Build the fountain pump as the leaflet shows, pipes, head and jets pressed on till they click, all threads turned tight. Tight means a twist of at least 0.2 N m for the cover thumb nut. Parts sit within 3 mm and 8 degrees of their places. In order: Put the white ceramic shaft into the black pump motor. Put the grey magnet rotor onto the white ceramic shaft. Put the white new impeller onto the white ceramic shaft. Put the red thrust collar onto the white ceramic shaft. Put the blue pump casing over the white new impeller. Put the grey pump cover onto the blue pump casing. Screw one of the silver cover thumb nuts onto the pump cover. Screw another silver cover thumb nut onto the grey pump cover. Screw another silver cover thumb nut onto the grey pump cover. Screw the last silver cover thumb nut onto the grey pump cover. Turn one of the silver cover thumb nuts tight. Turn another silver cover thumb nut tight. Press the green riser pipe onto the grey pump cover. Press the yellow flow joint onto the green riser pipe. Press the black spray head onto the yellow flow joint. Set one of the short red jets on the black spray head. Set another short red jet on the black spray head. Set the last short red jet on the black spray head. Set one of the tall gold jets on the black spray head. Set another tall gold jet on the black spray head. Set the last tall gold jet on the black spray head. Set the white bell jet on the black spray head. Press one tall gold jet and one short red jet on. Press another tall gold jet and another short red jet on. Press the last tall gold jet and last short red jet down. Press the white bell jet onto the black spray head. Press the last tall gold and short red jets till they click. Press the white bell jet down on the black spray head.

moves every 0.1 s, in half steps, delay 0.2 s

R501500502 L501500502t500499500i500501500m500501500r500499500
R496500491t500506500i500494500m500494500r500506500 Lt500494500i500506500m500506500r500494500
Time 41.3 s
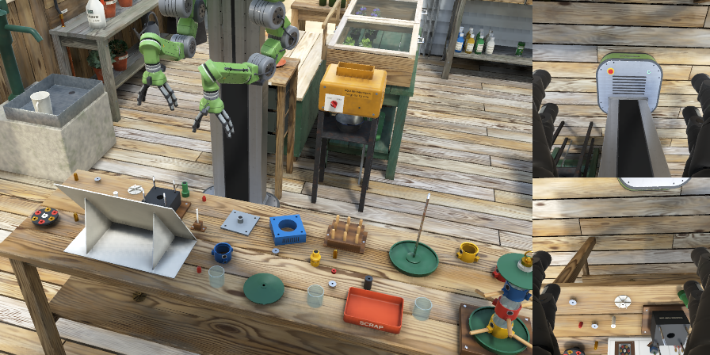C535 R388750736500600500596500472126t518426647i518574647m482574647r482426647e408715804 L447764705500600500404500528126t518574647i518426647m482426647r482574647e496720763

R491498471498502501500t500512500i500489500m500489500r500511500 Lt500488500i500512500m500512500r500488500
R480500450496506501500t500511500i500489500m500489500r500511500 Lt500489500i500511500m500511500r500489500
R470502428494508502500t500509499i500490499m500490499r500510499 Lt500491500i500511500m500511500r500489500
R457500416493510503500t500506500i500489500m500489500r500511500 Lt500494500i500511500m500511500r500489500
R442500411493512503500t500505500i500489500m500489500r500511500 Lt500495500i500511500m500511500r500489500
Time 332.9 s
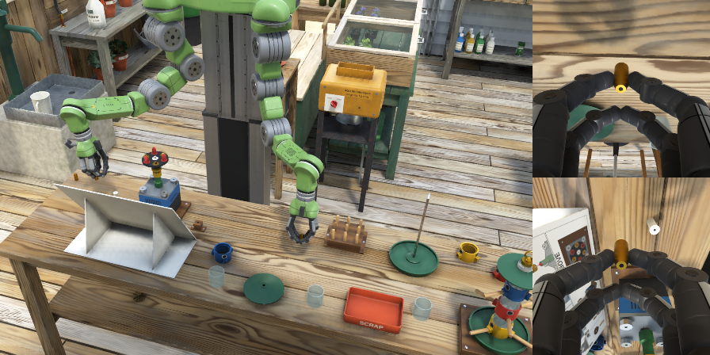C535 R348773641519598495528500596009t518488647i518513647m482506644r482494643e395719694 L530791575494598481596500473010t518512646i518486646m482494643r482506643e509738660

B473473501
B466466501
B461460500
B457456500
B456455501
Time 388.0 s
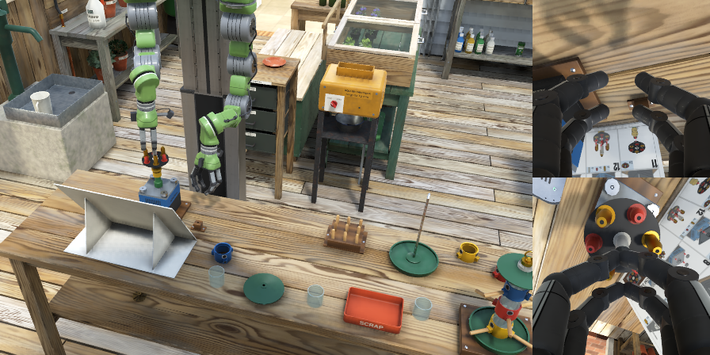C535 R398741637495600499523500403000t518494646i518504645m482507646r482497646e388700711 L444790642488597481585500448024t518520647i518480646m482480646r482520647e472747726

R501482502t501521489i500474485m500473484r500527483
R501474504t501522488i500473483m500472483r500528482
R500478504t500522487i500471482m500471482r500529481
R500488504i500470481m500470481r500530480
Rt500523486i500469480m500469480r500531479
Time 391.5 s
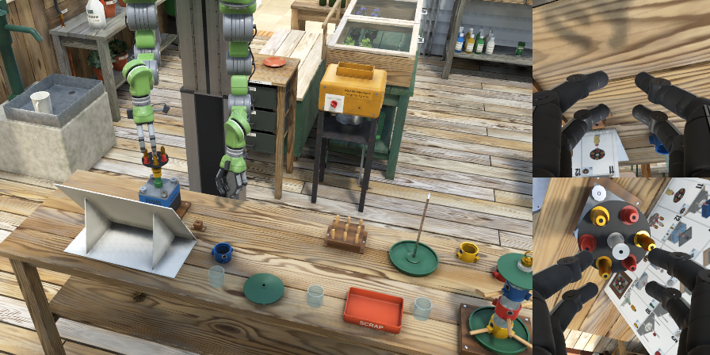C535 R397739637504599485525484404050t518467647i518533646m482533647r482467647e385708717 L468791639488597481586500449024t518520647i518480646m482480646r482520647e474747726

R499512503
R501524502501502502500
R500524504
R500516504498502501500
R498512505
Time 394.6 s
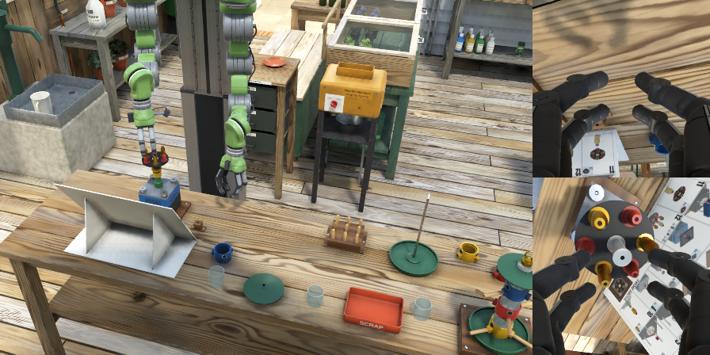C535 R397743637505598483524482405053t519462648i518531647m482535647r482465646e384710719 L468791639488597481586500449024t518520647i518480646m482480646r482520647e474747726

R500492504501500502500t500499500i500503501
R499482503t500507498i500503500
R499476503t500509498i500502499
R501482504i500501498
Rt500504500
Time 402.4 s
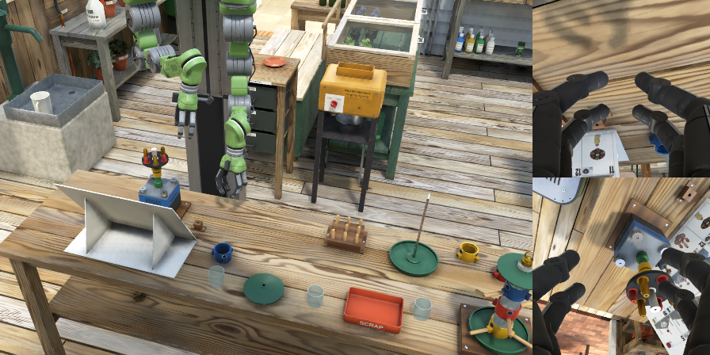C535 R426734660481598494524499403076t519454646i518546646m482547647r482454647e400697725 L468790639488597481586500448024t518520647i518480646m482480646r482520647e474747726

hold
hold
R498496505
hold
hold
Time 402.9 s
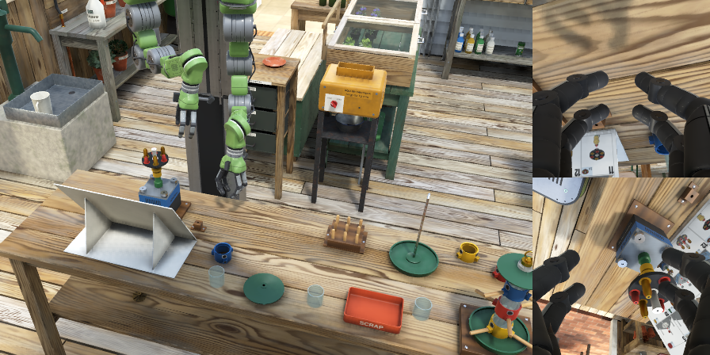C535 R427735659480598495524500403076t519454646i518546646m482547647r482454647e400697725 L468791639488597481586500448024t518520647i518480646m482480646r482520647e474747726

hold
hold
hold
hold
hold
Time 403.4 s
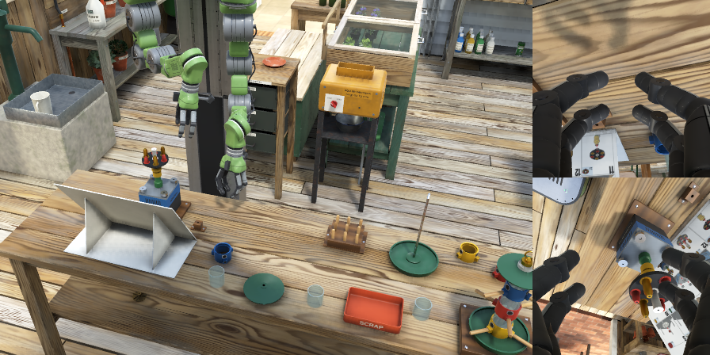C535 R426735659480598495524500403076t519454646i518546646m482547647r482454647e400697725 L468791639488597481586500448024t518520647i518480646m482480646r482520647e474747726

hold
hold
hold
hold
hold
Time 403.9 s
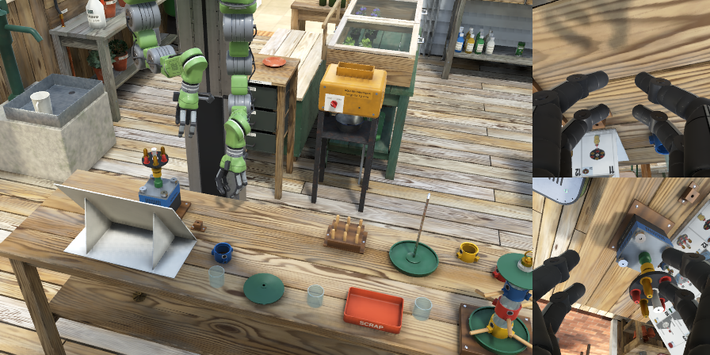C535 R426735659480598495524500403076t519454646i518546646m482547647r482454647e400697725 L468791639488597481586500448024t518520647i518480646m482480646r482520647e474747726

hold
hold
hold
hold
hold
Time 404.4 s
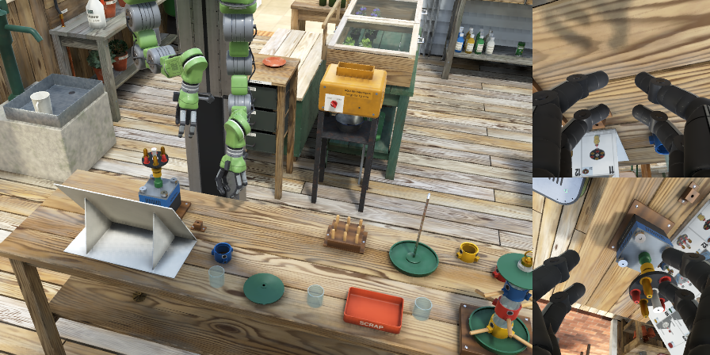C535 R426735659480598495524500403076t519454646i518546646m482547647r482454647e400697725 L468791639488597481586500448024t518520647i518480646m482480646r482520647e474747726

done
